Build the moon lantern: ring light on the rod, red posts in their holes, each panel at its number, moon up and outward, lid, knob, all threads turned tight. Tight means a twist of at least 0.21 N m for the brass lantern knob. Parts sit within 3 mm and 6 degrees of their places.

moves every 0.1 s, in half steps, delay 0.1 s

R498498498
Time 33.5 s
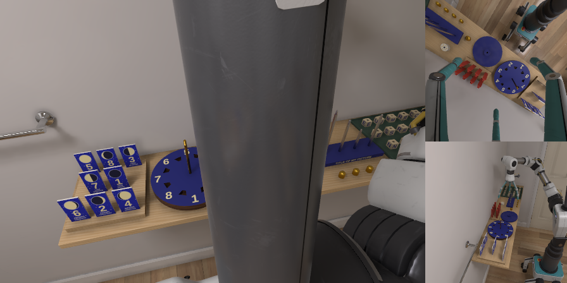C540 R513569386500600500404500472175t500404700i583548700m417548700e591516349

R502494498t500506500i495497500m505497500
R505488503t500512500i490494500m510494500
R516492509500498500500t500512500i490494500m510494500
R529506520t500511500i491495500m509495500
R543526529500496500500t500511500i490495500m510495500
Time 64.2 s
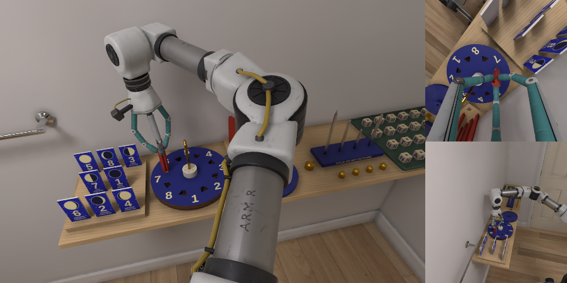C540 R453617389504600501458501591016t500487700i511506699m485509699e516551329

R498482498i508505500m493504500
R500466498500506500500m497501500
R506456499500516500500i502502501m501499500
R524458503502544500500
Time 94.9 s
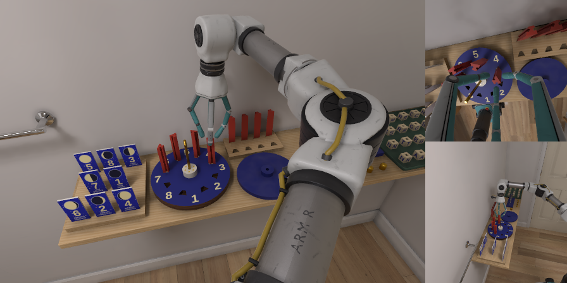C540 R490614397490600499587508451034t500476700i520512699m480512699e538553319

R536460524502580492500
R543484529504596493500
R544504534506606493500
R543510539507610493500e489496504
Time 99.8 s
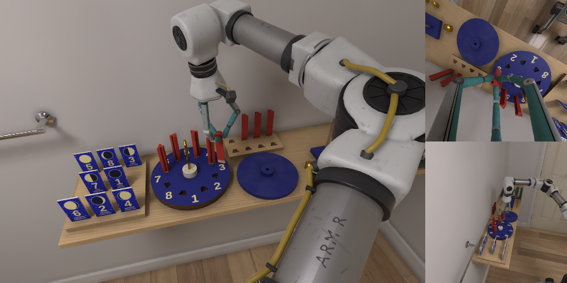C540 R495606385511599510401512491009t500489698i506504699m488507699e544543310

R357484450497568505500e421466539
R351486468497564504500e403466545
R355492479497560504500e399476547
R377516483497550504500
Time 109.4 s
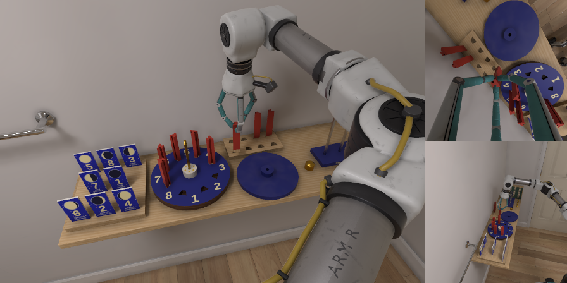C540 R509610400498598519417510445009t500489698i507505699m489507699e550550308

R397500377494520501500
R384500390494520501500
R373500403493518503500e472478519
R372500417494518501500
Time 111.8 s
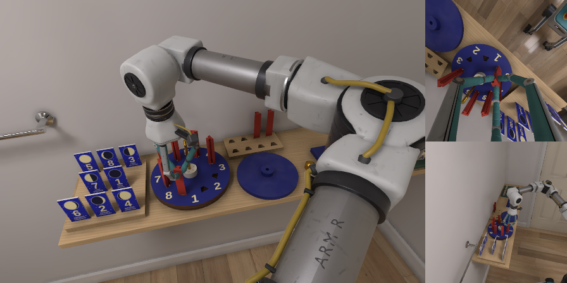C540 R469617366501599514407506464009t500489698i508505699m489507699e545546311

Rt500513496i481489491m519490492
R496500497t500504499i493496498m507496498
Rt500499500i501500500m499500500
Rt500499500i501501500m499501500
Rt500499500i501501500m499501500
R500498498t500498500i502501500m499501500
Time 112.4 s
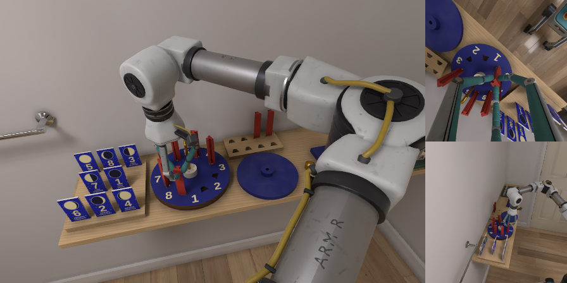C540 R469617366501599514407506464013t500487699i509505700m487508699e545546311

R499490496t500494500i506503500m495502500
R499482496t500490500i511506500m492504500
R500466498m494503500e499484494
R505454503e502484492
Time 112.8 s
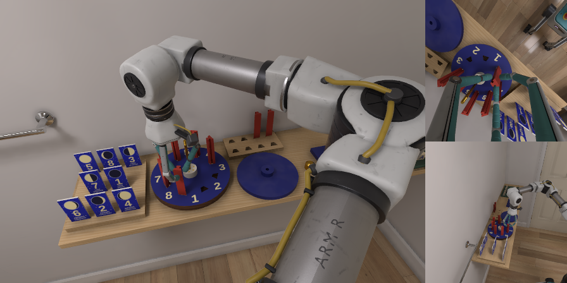C540 R469617366501599514407506464025t500481699i515509700m483510699e545546311

R525442517502496500500t500499501
R550438537502492500500
R582456560504488501500
R606476579504484499500
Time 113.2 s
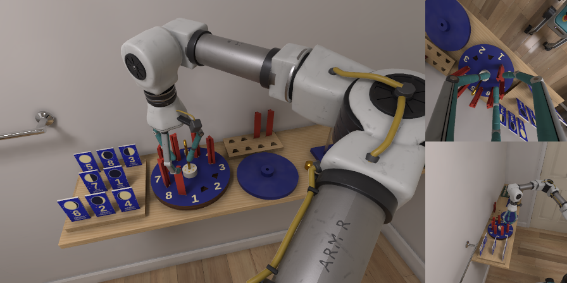C540 R472609369501599515407506463035t500476700i521512700m480512699e546544309

R620496590506482499500
R623502599508482500500e528526485
R620506602508482500500e515522495
R615504607509482498500e504518503
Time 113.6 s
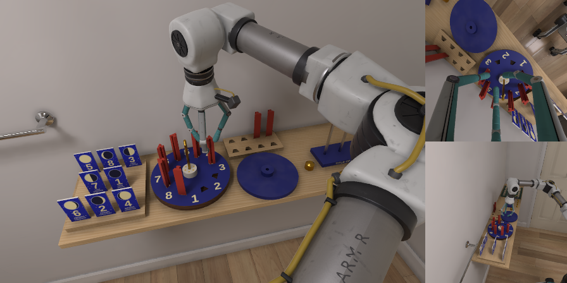C540 R491606383499599517411507454035t500476700i521512700m480512699e552548306

R610504610509482498500e488518520
R605504617509482498500e474514529
R600502620509482498500e459514541
R594504621511482498500e444516554
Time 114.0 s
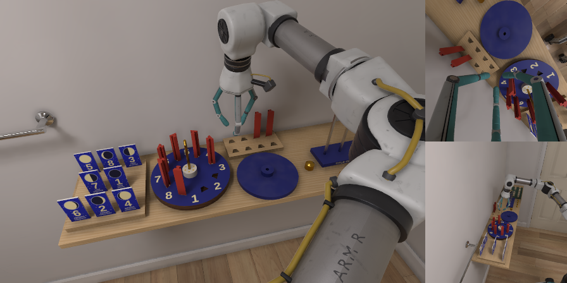C540 R510608403497598520417509445035t500476700i521512700m480512699e551550308

R583508613509482498500e429518559
R572514596509486498500e426522562
R548524567507490497500e442528545
R525532536
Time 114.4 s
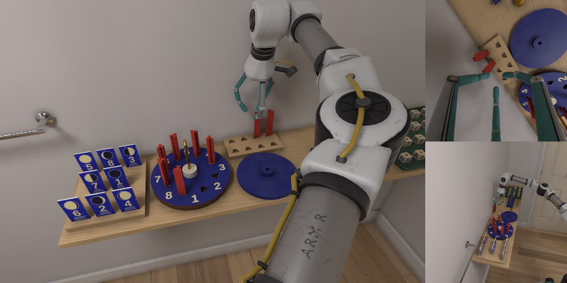C540 R526609422495597523423511437035t500476700i521512700m480512699e540552317

R509526514
hold
hold
hold
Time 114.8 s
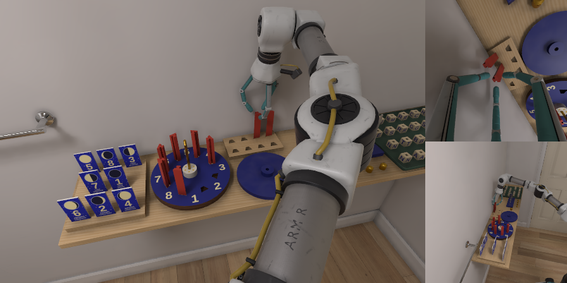C540 R530614428495597525424513436035t500476700i521512700m480512699e537555320

hold
hold
R497496495
R495496493
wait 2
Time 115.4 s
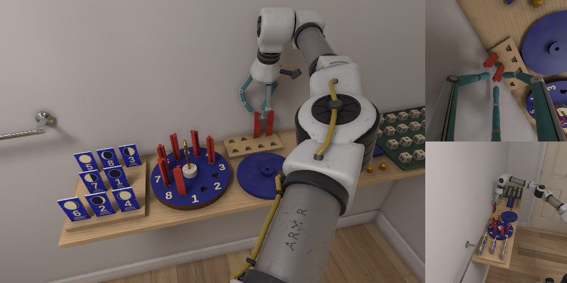C540 R529614428495597525424513436035t500476700i521512700m480512699e537555320

R499496496
hold
hold
R498508500t500504500i497498500m502499501
R498520502t500506500i495497500m504498501
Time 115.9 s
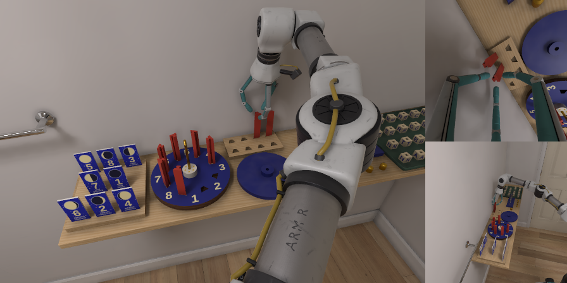C540 R529614428495597525424513436035t500477700i521512700m480512699e537555320

R498526502t500506500i495497500m504497500
R496524499t500506500i495497500m505497500
R497512495t500506500i495497500m505497500
Rt500506500i495497500m505497500
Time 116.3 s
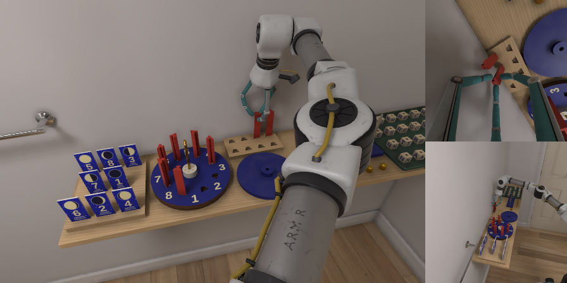C540 R529618428495597525424513436020t500485700i514508700m485509700e537557320

Rt500506500i495497500m505497500
R499498496t500501500i495497500m501499500
Rt500503499i498499499m503498499
Rt500510496i489494495m513492494
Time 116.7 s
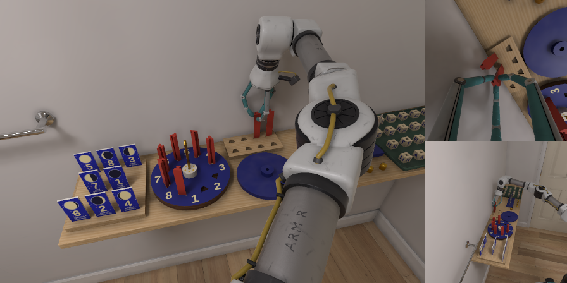C540 R529619428495597525424513436013t500488700i510506700m487507701e538557320

R497488495t500518493i481489491m522487490
R497476495i483489492m520488491
R497464495t500515494
R499458496m518487492
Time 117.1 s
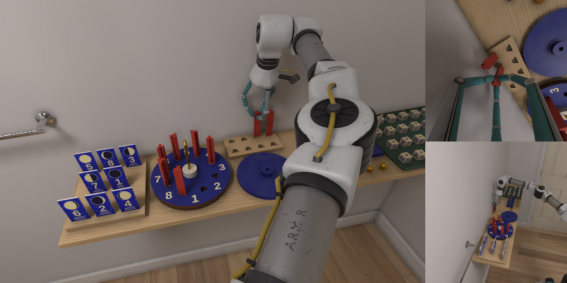C540 R529617428495597525424513436009t500490699i509505699m489508700e537557320

R499458496
R497462495
R497474495
hold
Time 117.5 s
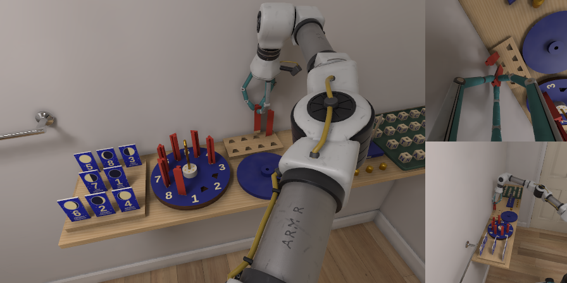C540 R529611428495597525424513436009t500490699i509505699m489508700e536555320

hold
Rm518486492
hold
hold
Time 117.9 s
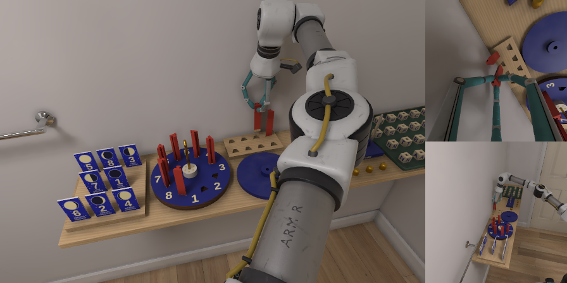C540 R529610428495597525424513436009t500490699i509505699m489507700e535554321

R486496479500496500500
R472496459500492500500
R451496431498486500500
R433498407498482500500
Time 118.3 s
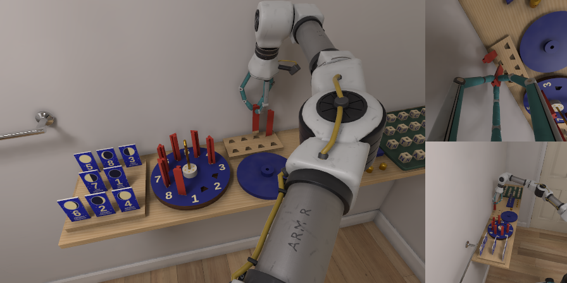C540 R526610425495597525426513434009t500490699i508505699m489507700e538554319

R415498387496478501500
R406500373496474501500m518485491
R399498365494472501500t500517494i482488491m520484490
R397500363494472501500t500519493i479487490m523482488e546506456
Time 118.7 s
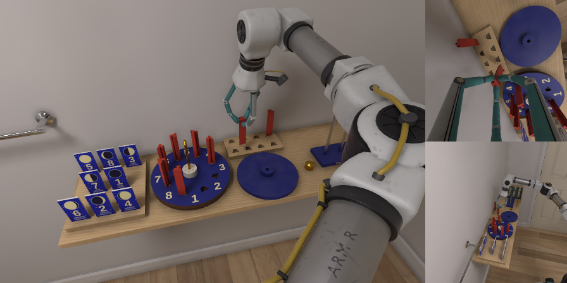C540 R513610407492597523435512425009t500490699i508505699m489507700e550553309

R397500363493472503500t500521492i477486489m526481487e538508463
R399500363493472503500e531506468
R404500370493474503500i478485489m525482487e523508476
R415502385493476503500e518506481
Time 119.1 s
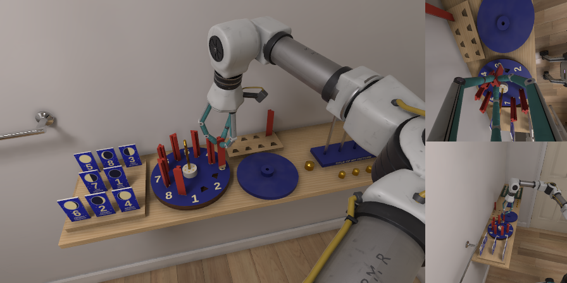C540 R496611384488597519448510415009t500490699i508505699m489507699e558554302

R436508413496482501500
R457512442498488502500
R478512469498494502500
R489506485498496502500
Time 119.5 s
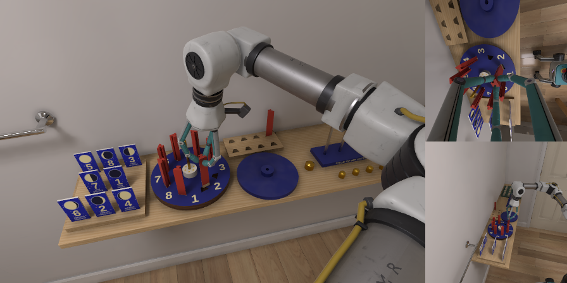C540 R485613370486598516456509411009t500490699i508505699m489507699e560555299

hold
hold
hold
hold
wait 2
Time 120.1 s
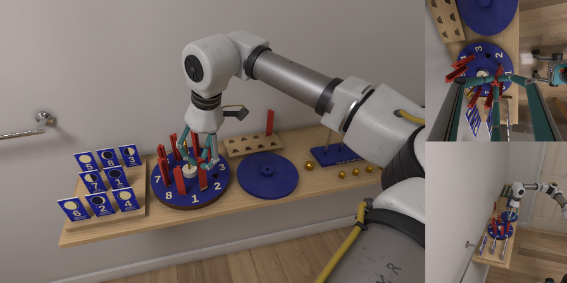C540 R484613370485598515457507410009t500490699i508505699m489507699e560555299

R500498500
hold
Rm525481487
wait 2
R500498498500496500500
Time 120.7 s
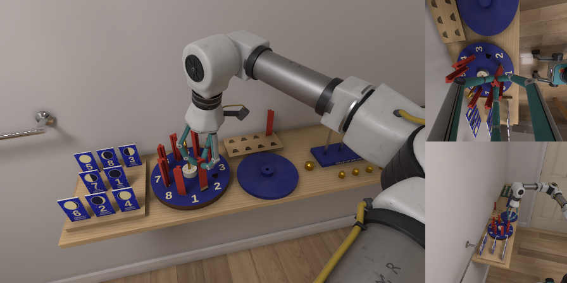C540 R484613370485598515457507410009t500490699i508505699m489506699e560555299

R502500500500494500500
hold
R500500498
R498502498t499520492i479484489m525481487
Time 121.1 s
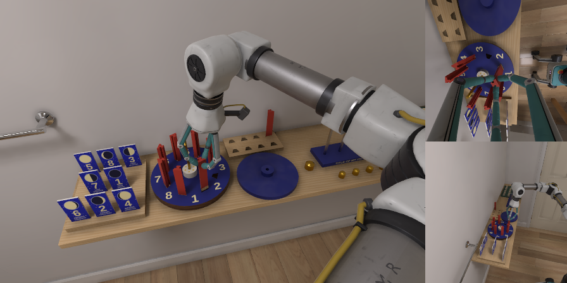C540 R485614370485598515459507409009t500490699i508505699m489506699e560556299

R498504498
R498508498
R498512498
R497512495502500498500
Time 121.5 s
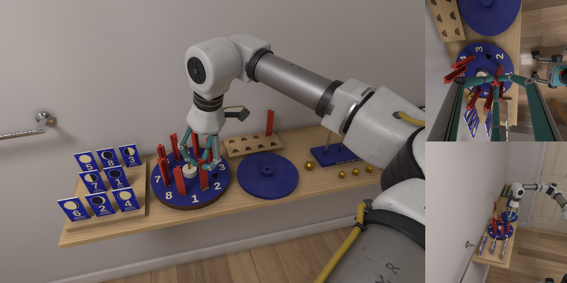C540 R485615370485598515460507409009t500490699i508505699m489506699e560556299

R495510493505498497500
hold
hold
R498498498
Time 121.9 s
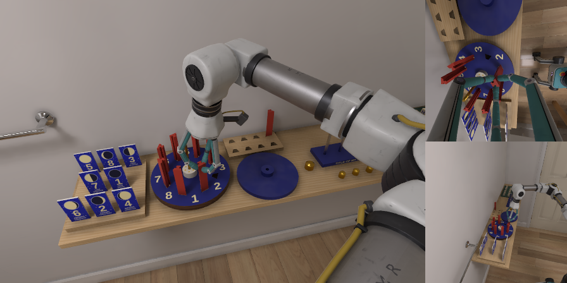C540 R485617370486598516460510409009t500490699i508505699m489506699e561557299

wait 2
R498498498t500511496i489492495m513490494
R498500498t500501500i500500501m500500501
Rt500499500i501500500m499500500
Rt500499500i501501500m499501500
Rt500498499i502501499m499500499
Rt500498499m498501499
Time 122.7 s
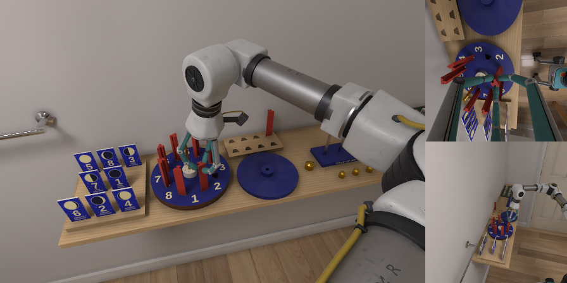C540 R485617370486598516460510409014t500487699i510506699m487508700e561557299

R498492498t500491500i508504500m493504499
R498482498t500490501i509505501m492505500
R498468498i508504501m495503501
R504454503500502500500m499501500
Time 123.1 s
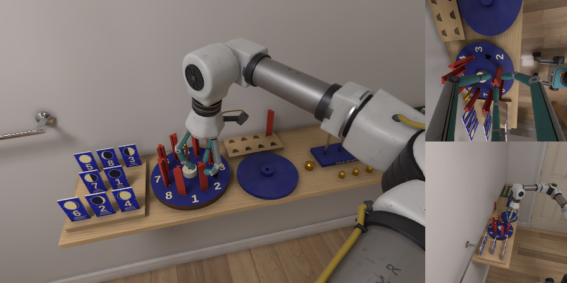C540 R485616370486598516460510409032t500478699i518510699m480512699e561557299

R519442518500506498500i502501500
R537438538502510498500
R562454566502516498500
R582476588504520501500e495494503
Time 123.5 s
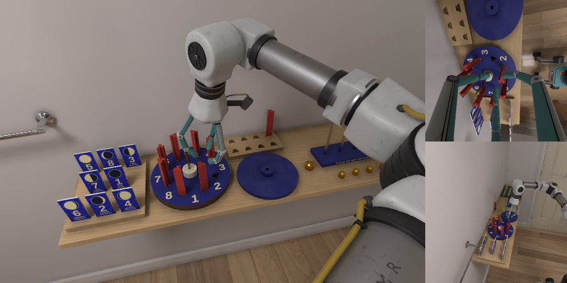C540 R488607374487598517457510410034t500476700i521512699m480512699e560554299

R595494603506524501500
R602502609506524501500
R602504609506524499500
R602506609506524499500
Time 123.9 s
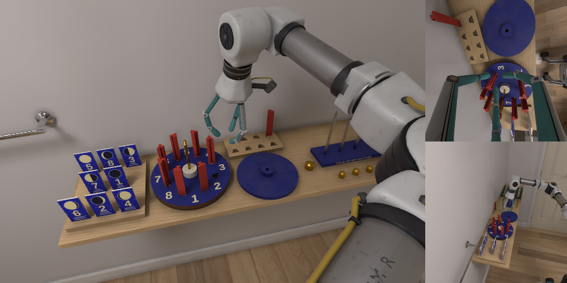C540 R505606391488597521446511417035t500476700i521512699m480512699e558554301

R602506609508526500500
R602504609508526500500
R603504607508526502500
R599504606508524502500
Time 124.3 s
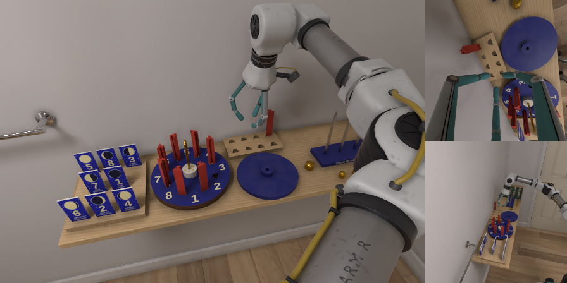C540 R522608410491596525434513426035t500476700i521512699m480512699e554554306

R591508596508522502500
R577514581508518500500
R550524553506512499500
R527530528504508499500
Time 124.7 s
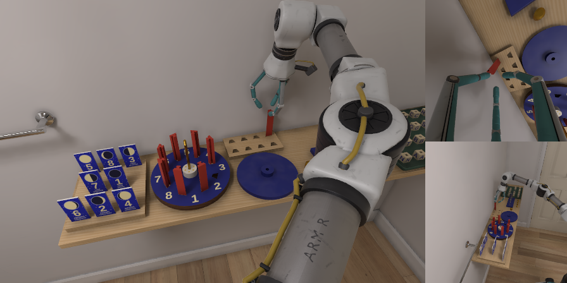C540 R538610427493595529426514435035t500476700i521512699m480512699e543555316

R508524510
hold
hold
hold
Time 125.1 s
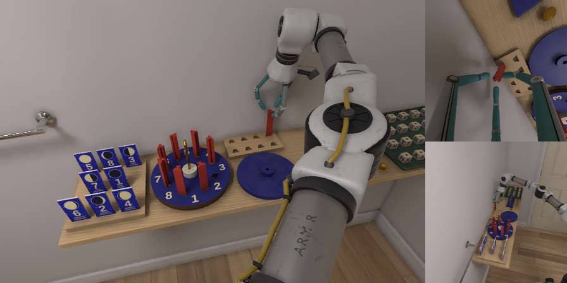C540 R540614430494595530424515437035t500476700i521512699m480512699e540558318

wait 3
R497496493
R498496491
hold
hold
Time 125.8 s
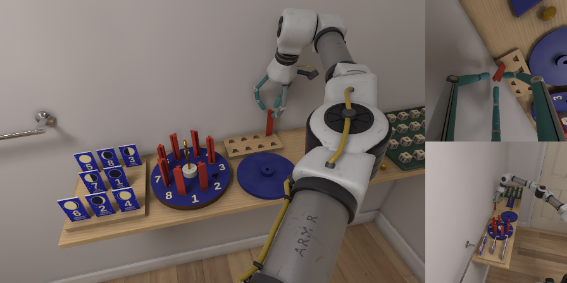C540 R540614430494595530424515437035t500476700i521512699m480512699e541558318

hold
hold
R496508499t500505500i496498500m504498500
R495518503
R495526503t500505500i496498500
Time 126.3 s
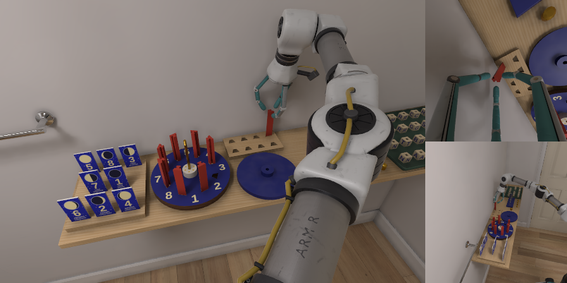C540 R540615430494595530424515437030t500479700i519511699m482511699e541558318

R498524500t500505500i496498500m503498500
Rt500505500i496498500m503498500
R499504494t500505500i496498500m503498500
Rt500505500i496497500m503498500
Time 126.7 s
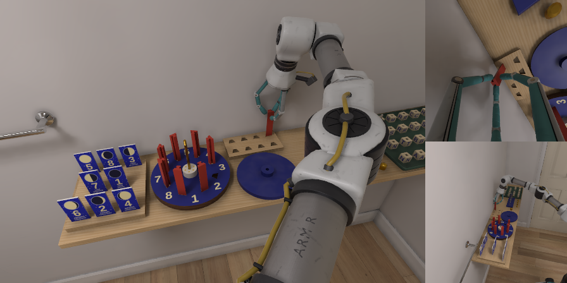C540 R540619430494595530424515437018t500486700i514508699m486508699e541560319

Rt500505500i496497500m503498500
Rt500501500i496498500m499500500
R497496495t500502500i499500500m501499500
R497488495t500509496i491495496m510494496
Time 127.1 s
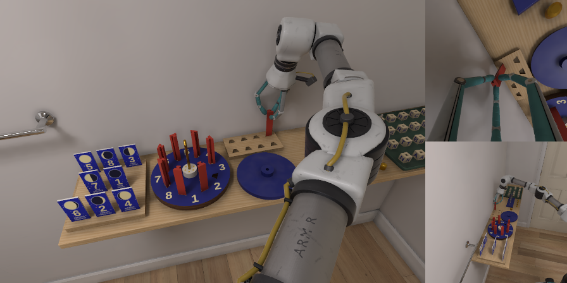C540 R540619431494595530424515437014t500488700i510506700m486508700e541560318

R497478495t500517493i482489491m521488491
R497464495t500521491i475485488m527484488
R497458493
R497456495i477485489m525484488
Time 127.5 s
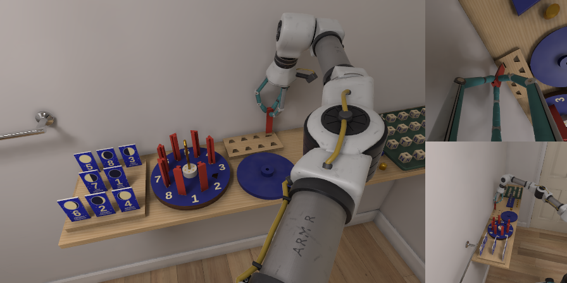C540 R540616431494595530424515437009t500491699i508506699m488508699e540559319

R499462494
R499474494m524484489
hold
hold
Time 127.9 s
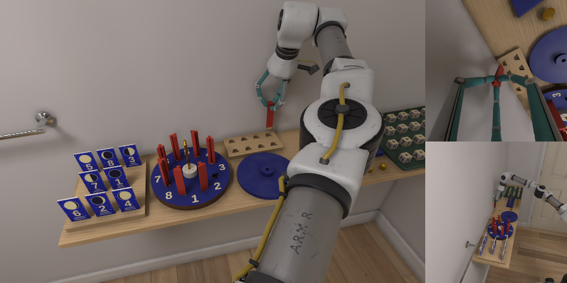C540 R540610430494595530424515437009t500491699i508505699m488508699e538557319

R497496495
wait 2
R487496483498492498500
R473498470496480497500
R451498449495464495500e528492481
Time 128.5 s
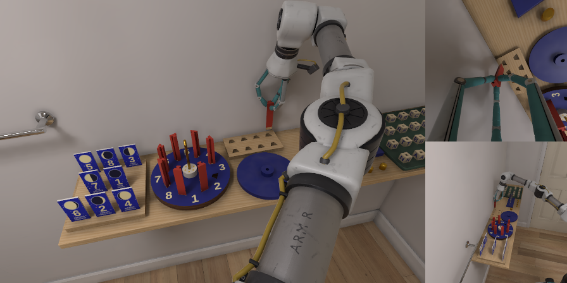C540 R539610430494595530425515435009t500491699i508505699m488508699e538556319

R433498429491448494500
R413498409489434494500m524483488
R397498395489422496500
R390500390488416498500
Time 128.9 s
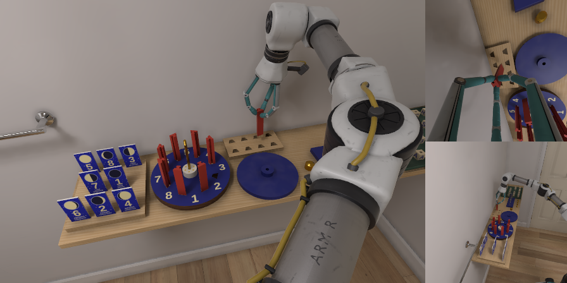C540 R528611418489597523449514415009t500491699i508505699m488508699e545554314

R386498387490412500500
R389500385491412502500
R390500388493414505500
R400500398494422507500e514510493
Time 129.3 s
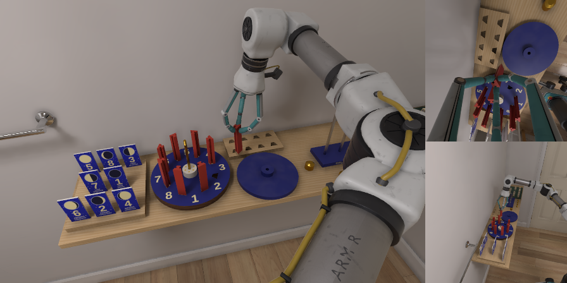C540 R508611399482598510496510401009t500491699i508505699m488508699e551556309

R412500411494432509500e507510495
R436506434496450507500e504510501
R458514457497468505500e502510502
R480512478
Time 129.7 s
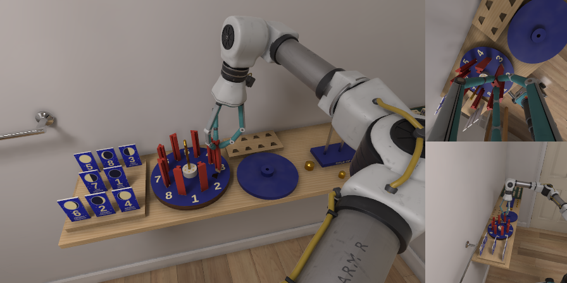C540 R494612385476597500533508406009t500491699i508505699m488508699e554557307

hold
R497500495500498502500
hold
hold
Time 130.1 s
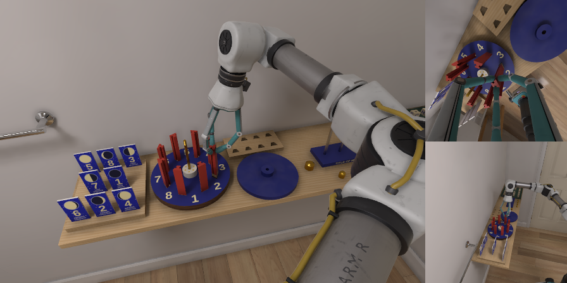C540 R493614383475597499537508407009t500491699i508505699m488508699e554558307

hold
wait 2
Rt500519493m524482488
R500496500
hold
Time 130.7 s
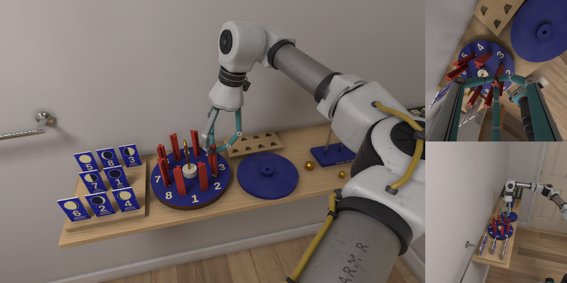C540 R493614383475597499537508407009t500491699i508505699m488507699e554558307

hold
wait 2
R498500498500498498500
R498502500500494498500
R498504500
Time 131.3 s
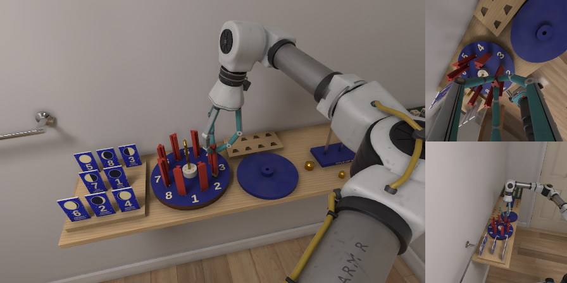C540 R493613383475597499537508407009t500491699i508505699m488507699e554558307

R498504500
R498508498
R498512498
R497514493504500501500
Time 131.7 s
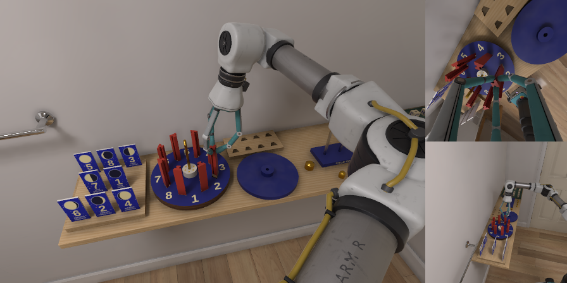C540 R493615384476597498539508408009t500491699i508505699m488507699e553558307

R498512491506500501500
hold
Rt499519492i479485489
R499498496
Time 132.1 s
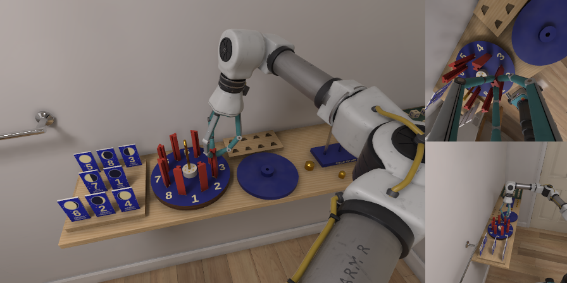C540 R493617383475597500539510409009t500491699i508505699m488507699e555559306

hold
hold
hold
R498498498t500510497i489492496m513491495
